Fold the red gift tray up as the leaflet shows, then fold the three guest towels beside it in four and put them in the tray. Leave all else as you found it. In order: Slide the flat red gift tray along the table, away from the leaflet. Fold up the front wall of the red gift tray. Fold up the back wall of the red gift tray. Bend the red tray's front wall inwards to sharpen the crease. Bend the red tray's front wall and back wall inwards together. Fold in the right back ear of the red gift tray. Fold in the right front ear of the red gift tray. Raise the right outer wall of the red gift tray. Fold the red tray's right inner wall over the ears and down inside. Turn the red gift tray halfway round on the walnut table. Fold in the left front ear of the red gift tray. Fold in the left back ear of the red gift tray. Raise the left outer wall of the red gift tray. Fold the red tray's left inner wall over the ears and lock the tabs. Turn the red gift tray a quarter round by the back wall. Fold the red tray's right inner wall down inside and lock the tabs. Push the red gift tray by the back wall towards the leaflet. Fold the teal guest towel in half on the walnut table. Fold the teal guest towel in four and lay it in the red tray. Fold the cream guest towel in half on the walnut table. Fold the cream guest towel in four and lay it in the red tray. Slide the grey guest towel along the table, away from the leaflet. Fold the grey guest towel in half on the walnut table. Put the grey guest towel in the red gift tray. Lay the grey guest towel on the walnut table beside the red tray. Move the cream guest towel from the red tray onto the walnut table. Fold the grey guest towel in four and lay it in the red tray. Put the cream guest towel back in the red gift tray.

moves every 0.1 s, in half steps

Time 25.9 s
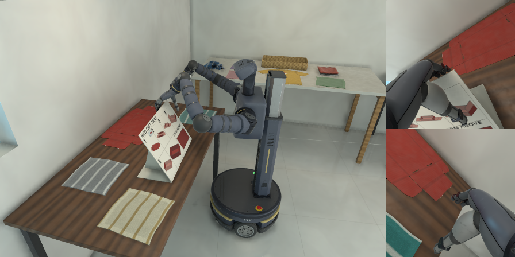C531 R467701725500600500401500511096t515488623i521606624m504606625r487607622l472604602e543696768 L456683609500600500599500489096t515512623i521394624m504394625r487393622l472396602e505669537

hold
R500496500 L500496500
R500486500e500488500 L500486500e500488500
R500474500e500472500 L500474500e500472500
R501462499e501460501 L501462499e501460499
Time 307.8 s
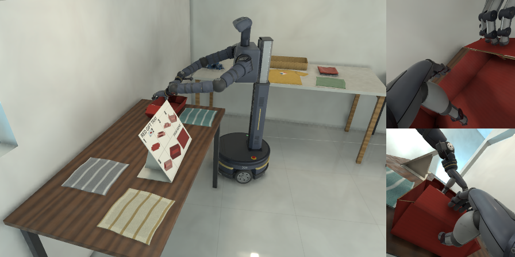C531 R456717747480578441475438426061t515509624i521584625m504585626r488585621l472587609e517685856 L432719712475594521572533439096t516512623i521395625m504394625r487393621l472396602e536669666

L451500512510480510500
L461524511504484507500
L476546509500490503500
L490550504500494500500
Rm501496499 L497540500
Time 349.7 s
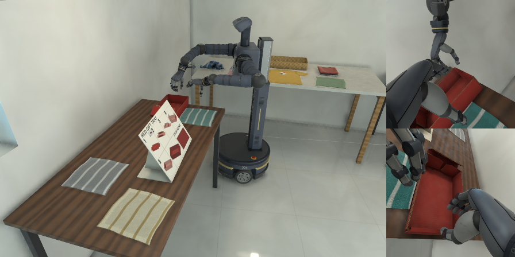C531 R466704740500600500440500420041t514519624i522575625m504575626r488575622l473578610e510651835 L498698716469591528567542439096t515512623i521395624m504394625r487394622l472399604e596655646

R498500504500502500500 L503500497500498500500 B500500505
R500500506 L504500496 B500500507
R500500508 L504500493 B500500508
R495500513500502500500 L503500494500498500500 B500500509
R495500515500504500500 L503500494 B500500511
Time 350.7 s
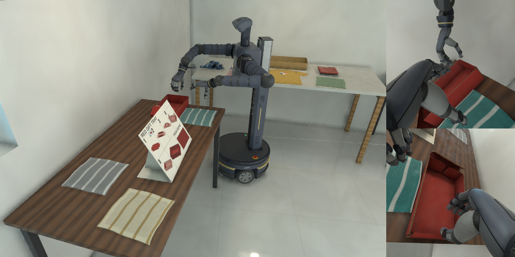C531 R467704737500600500442500419041t514519624i522575625m504575626r488575622l473578610e506650834 L505698705466591525573542446096t515512623i521395624m504394625r487394621l472397603e610655646

R490500531500508500500 L503498497 B500500518
R489500535500506500500 L503500497500498500500 B500500520
R489500535500506500500 L503500497 B500500521
R489500538500508500500e499490528 L504500496 B500500522
R489500541501508499500 B500500522
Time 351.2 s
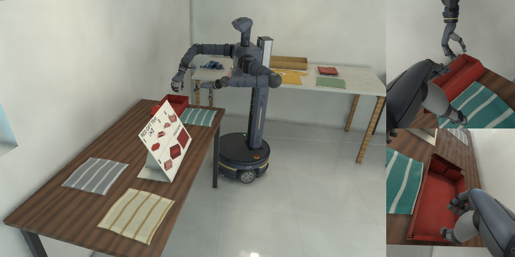C531 R468704736500600499443499418041t514519624i522575625m504575626r488575622l473578610e502649834 L513698697464591522577542453096t515512623i521395624m504394625r487394621l472397603e622655647

R487500542500508500500 L503500497 B500500523
R486498543500508500500 B500500523
R486500543500510500500 L501500499500498500500 B500500524
R487500545500510500500 L501500499 B500500525
R486500546500510500500 B500500525
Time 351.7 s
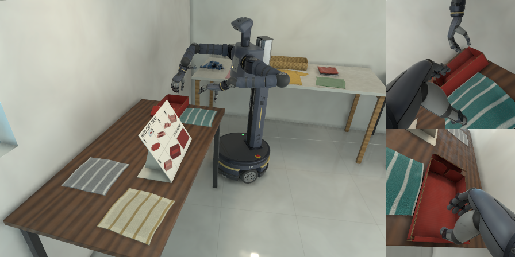C531 R468704734500600499443499418041t514519624i522575625m504575626r488575622l473578610e497649834 L521698688462591519581542461096t515512623i521395624m504394625r487394621l472397603e635655649

R484498548500508500500 L501498499 B500500525
R484500548501508499500e501490537 B500500525
R485500549501510499500 B500500525
R485500549500510500500 B500500524
R484500548500510500500 B500500524
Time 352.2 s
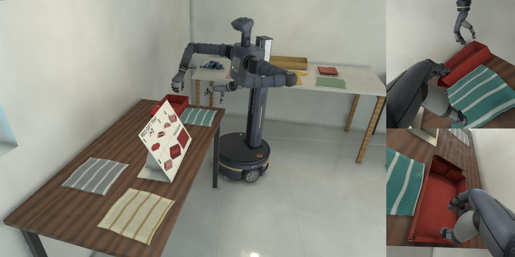C531 R468704734500600500443500418041t514519624i522575625m504575626r488575622l473578610e493647834 L531698680460590515585543468096t515512623i521395624m504394625r487394621l472397603e648655653

R484500548500510500500 B500500524
R486500546500510500500 B500500524
R486498546500510500500 L499500501 B500500523
R486498546501508501500e504492540 B500500522
R484500545500508500500e504492537 L497500503 B500500522
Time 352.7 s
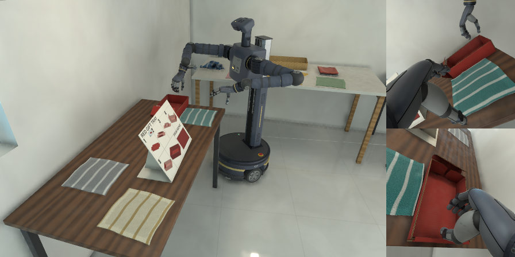C531 R468704734500600500443499418041t514519624i522575625m504575626r488575622l473578610e489647835 L540698674459591511587543476096t515512623i521395624m504394625r487394621l472397603e659655656

R486500543500508500500 L497500503 B500500521
R487500542501508499500 L497500503500502500500 B500500520
R486500541501508499500 L497500503 B500500518
R487500539500508500500 L496500501 B500500517
R489500538500508500500 L496500501 B500500516
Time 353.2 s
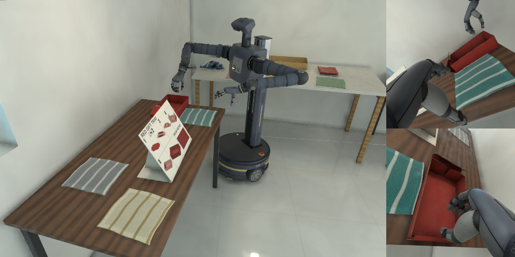C531 R468704735500600500443500418041t514519624i522575625m504575626r488575622l473578610e486647836 L547698670458590509589543481096t515512623i521395624m504394625r487394621l472397603e667655660

R490500534500508500500 L497498503 B500500515
R490500531500506500500 L497500503500502500500 B500500514
R490500528500506500500 L494500503 B500500512
R489500526500506500500 L494500503 B500500510
R492500524500504500500 L494500503500502500500 B500500509
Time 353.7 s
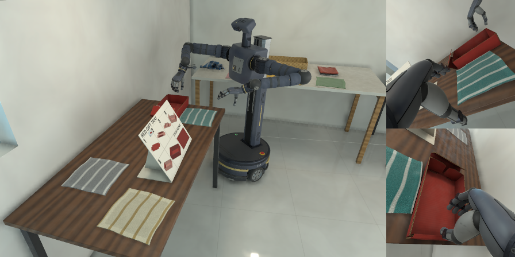C531 R467704737500600499442500419041t514519624i522575625m504575626r488575622l473578610e484647837 L551698668458590507589543485096t515512623i521395624m504394625r487394621l472397603e671655662

R494500522500504500500e504492516 L494500503 B500500508
R495500518 L494500503 B500500506
R495500515500504500500 L494500503 B500500504
R497500514 L494500503500502500500 B500500503
R497500511 L493498504
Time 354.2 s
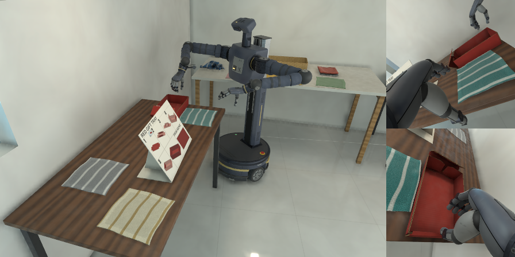C531 R467704738500600499441500419041t514519624i522575625m504575626r488575622l473578610e484647839 L552698667458590507589543486096t515512623i521395624m504394625r487394621l472397603e672655662

R498500507
R497500506500502500500 L496500504499502499500
R498500504
L499500501500500500500
hold
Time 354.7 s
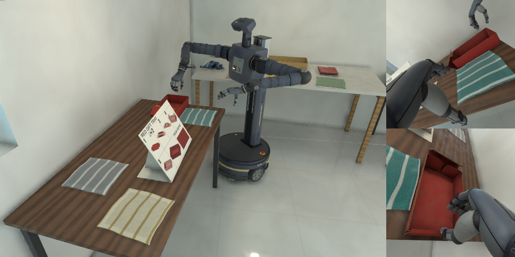C531 R466704740500600499440500420041t514519624i522575625m504575626r488575622l473578610e484647840 L551698668458591507589542485096t515512623i521395624m504394625r487394621l472397603e671655661

L500500500
hold
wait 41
R503500489500512500500
R508500479500524500500
R508500473500528500500
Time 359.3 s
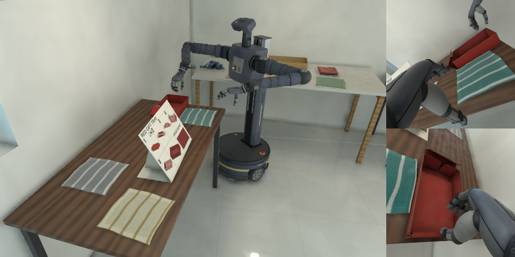C531 R467704738500600499434500425041t514519624i521575625m504575626r488575622l473578610e483646837 L551698668458591507589542485096t515512623i521395624m504394625r487394621l472397603e671655661

R508500473500528500500
R508500473500528500500
R509502475500528500500
R509502475501528501500
R507502475501528501500
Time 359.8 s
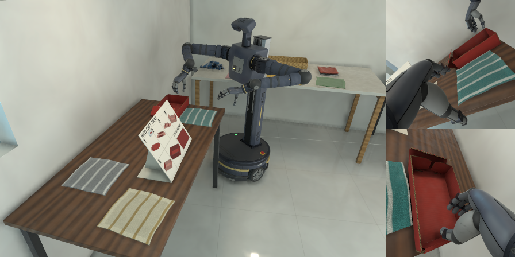C531 R469704731500600500416500445041t514519624i521575625m504575626r488575622l473578610e482646825 L551698668458591507589542485096t515512623i521395624m504394625r487394621l472397603e671655661

R507502475500528500500e502492449
R507502475500528500500
R507502475500528500500
R507502475500528500500
R507502475500528500500
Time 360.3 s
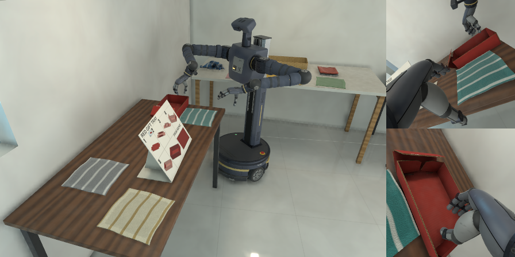C531 R471705724500600500405500469041t514519624i521575625m504575626r488575622l473578610e483645812 L551698668458591507589542485096t515512623i521395624m504394625r487394621l472397603e671655661

R508504476500528500500
R508506476500528500500
R507506475500528500500l500499500
R507506472500528500500
R507508469500528500500e519502441
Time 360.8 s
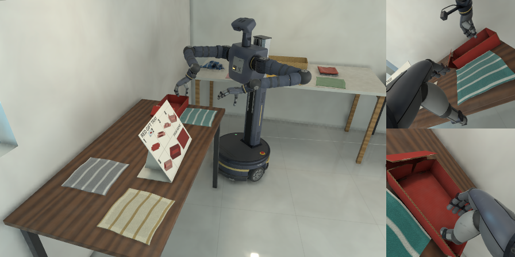C531 R473706717500600500400500495041t514519624i521575625m504575626r488575622l473577610e486647798 L551698668458591507589542485096t515512623i521395624m504394625r487394621l472397603e671655661

R507512469500528500500
R507514472501526501500t501500500i500499500r500499500
R507518475500528500500
R505520479500528500500t500501500m500499500r500498500l500499500
R502522487500524500500t500506499i499498499m500498499
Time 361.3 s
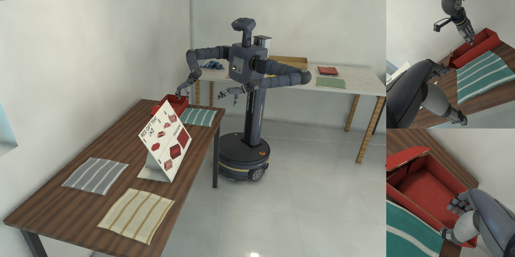C531 R475711709500600500402500521040t515519624i521574625m504575626r488574622l473577610e492650784 L551698668458591507589542485096t515512623i521395624m504394625r487394621l472397603e671655661

R502524493500518500500t500503500i500497500m500496500r500497500l500498500
R501530499500510500500t500503500i500498500m500499500l500497500
R500536500t501506499i500496500m500498500r500496500l500495500
R499536501t500500501i500499500
R499534501t500503500i500498500m500498500r500495500l500495500
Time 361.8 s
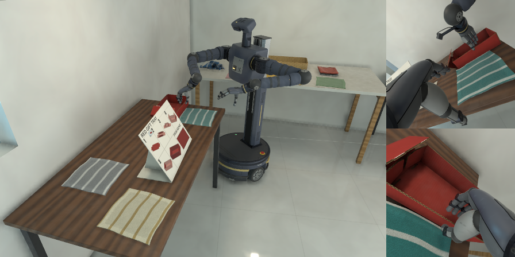C531 R475719709500600500404500529030t516526624i521570625m504571625r488570622l473572610e494656781 L551698668458591507589542485096t515512623i521395624m504394625r487394621l472397603e671655661

R500530500t499500500i500498500m500497500l500497500e503508494
R500526500t500504500i500496500m500495500r500495500l500495500e503504494
R500520500i500496500m500495500r500496500l500496500e501510499
R501520501t500503500i500496500m500495500
R500512500t500503500i500496500m500496500
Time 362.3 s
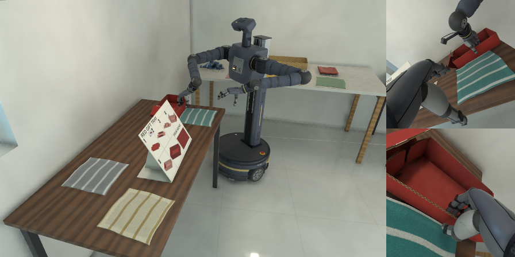C531 R475726709500600500404500529022t515528624i521565625m504565625r488563622l473566610e495659780 L551698668458591507589542485096t515512623i521395624m504394625r487394621l472397603e671655661

Rt500504499i500499500m500499500
Rt500502500i500499500m500499500
Rt500502500i500499500m500499500r500495500l500495500
Rt500507498i500496499m500497499
Rt500503500i500496500m500495500r500494500l500494500
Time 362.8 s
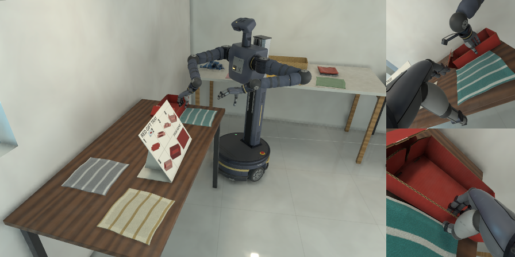C531 R475726709500600500404500529012t515535623i521561625m504561625r488559622l473561610e495659780 L551698668458591507589542485096t515512623i521395624m504394625r487394621l472397603e671655661

Rt500502500r500494500l500494500
Ri500498501m500496501r500494500l500494500
Rt500502501i500496500m500495500r500495500l500494499
Ri500495500m500495500r500499499
Rt500503501i500495500m500494500l500498500
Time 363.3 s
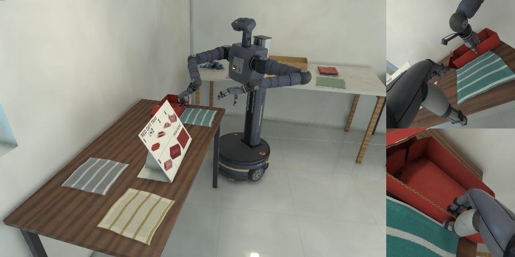C531 R475726709500600500404500529005t515536624i521556625m504555625r487553622l472553609e495659780 L551698668458591507589542485096t515512623i521395624m504394625r487394621l472397603e671655661

Rt500505500i500495500
Rt500506500i500495500
Rt500507498i500498499m500498499l500497500
Rt501513495i499495497m500496497
Rt502518492i499493496m500494496r500499500
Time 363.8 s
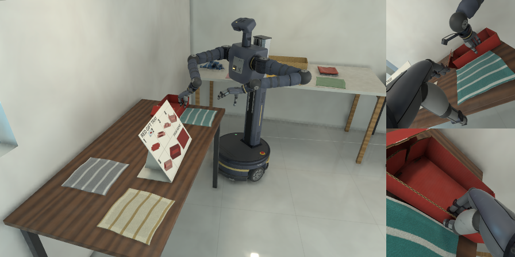C531 R475726709500600500404500529000t515539625i521553625m504553626r487553621l472551610e495659780 L551698668458591507589542485096t515512623i521395624m504394625r487394621l472397603e671655661

Rt502517493
Rt502517494i499491497m501493497l501498499
Rr500499500
hold
hold
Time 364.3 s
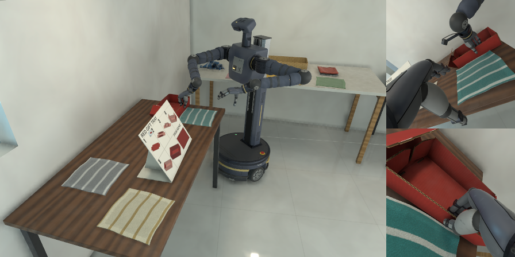C531 R475726709500600500404500529000t515539624i521553625m504552626r487552621l472550609e495659780 L551698668458591507589542485096t515512623i521395624m504394625r487394621l472397603e671655661

Rt501517493i500491496r500498499l500501500
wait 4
R481500509500494500500
R465500519500486500500
R457498524500484500500
R458500523500484500500
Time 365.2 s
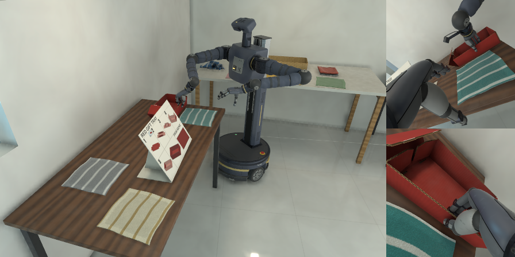C531 R469726711500600500402500521000t515539624i521553625m504552625r487551621l472550609e492659785 L551698668458591507589542485096t515512623i521395624m504394625r487394621l472397603e671655661

R461500523500482500500
R464500523500482500500
R464498526500480500500e483486540
R464500526500478500500 Le500500500
R467500526499478501500
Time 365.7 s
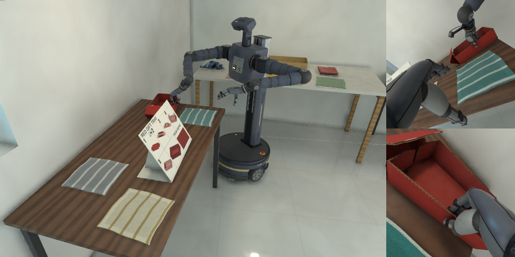C531 R459726718500600500400500504000t516540624i521553625m504552625r487551620l472550609e487657795 L551698668458591507589542485096t515512623i521395624m504394625r487394621l472397603e671654661

R469500526500478500500
R469498526500478500500
R471500524500476500500
R475500523500476500500
R479500522499478499500e492490538
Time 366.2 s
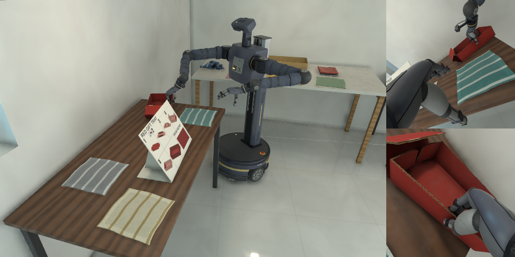C531 R451726724500600500402500482000t516540624i521553625m504551625r487550620l472550609e484657807 L551698668458591507589542485096t515512623i521395624m504394625r487394621l472397603e671655661

R484500521499478499500
R484500521500478500500
R484498521500478500500
R484498521500478500500
R485498519500478500500
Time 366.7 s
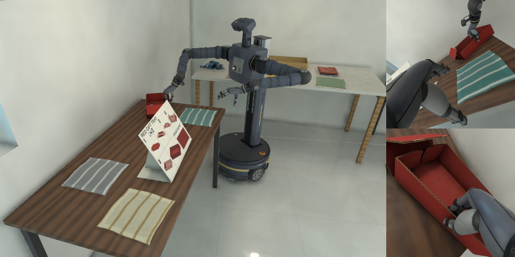C531 R446726730500600500407500463000t516540624i521554625m504551625r487550620l472550609e482655816 L551698668458591507589542485096t515512623i521395624m504394625r487394621l472397603e671655661

R487500518500476500500t499516494
R488500519500476500500
R488500519500478500500
R488500519500478500500
R488500519500478500500
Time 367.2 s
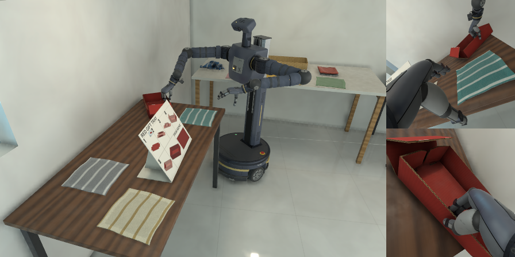C531 R443726735500600500417500444000t516539624i521554625m504550625r487550620l472550609e482656824 L551698668458591507589542485096t515512623i521395624m504394625r487394621l472397603e671655661

R488500519500478500500
R488498519499476499500e499496523
R488500519499476499500e499496520
R488498519500478500500e501498521
R489500518500478500500t498516494i499489496m500497498e501502518
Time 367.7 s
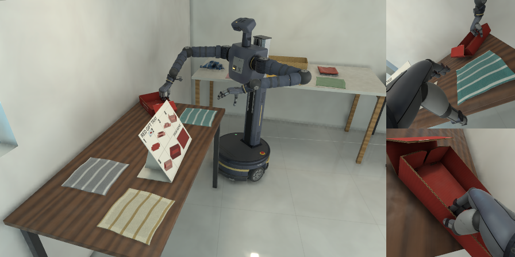C531 R439726740500600500431500428000t516539624i521554625m504550625r487550620l472550609e482655830 L551698668458591507589542485096t515512623i521395624m504394625r487394621l472397603e671655661

R489500518500478500500
R488500519500478500500
R489500518500476500500
R488500519500476500500
R489500521500476500500
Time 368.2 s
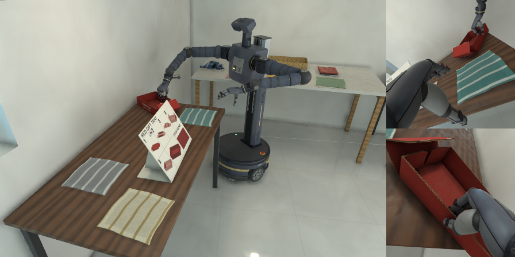C531 R436726745500600500447500415000t516540624i520554626m504550625r487550620l472550609e483657835 L551698668458591507589542485096t515512623i521395624m504394625r487394621l472397603e671655661

R489498518500476500500
R489500518500478500500
R487500518501478501500
R487500518501476501500
R488500517500476500500
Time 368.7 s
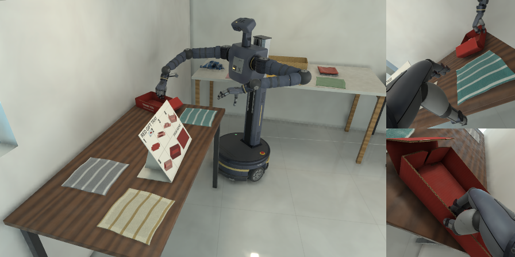C531 R433726749500600500466500406000t516540624i520554626m504550625r487550620l472550609e483661837 L551698668458591507589542485096t515512623i521395624m504394625r487394621l472397603e671655661

R488500517500478500500
R493500510500486500500
hold
Rt497516494i500488495m500497499
R501500501
